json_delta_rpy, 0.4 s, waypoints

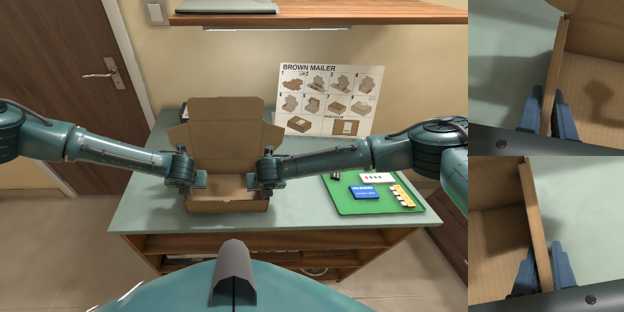R 505 -100 24, 44 -8 -89, 3 -99 10, 16. L 500 143 42, 46 10 -88, 2 -99 -10, 13. Base. Head 0 45. Camera 108 0 565, 71 0 -71, 0 -100 0

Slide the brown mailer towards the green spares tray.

{"right": {"position": {"x": 0.8, "y": -2.2, "z": -10.1}, "rotation": {"roll": -1.3, "pitch": -0.9, "yaw": -0.4}, "grip": 0.12}, "left": {"position": {"x": 2.0, "y": 7.5, "z": -21.2}, "rotation": {"roll": 2.1, "pitch": 0.0, "yaw": 0.6}, "grip": 0.21}, "base": {"forward": 0.0, "left": -0.2, "turn_left": 0.0}, "head": {"pan": -0.1, "tilt": 0.0}}
